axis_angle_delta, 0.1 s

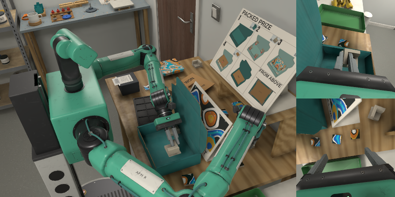R 576 -370 175, 1 22 -98, 100 0 1, 110. L 397 -192 114, -1 -80 -60, -100 1 0, 15. Base. Camera 78 -969 1020, 21 76 -62, 94 -33 -7

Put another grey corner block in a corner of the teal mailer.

right position: 0.0 0.0 0.0
left position: 0.3 -0.5 -2.6; gripper: 0.0
base: 0.0 0.0 0.0
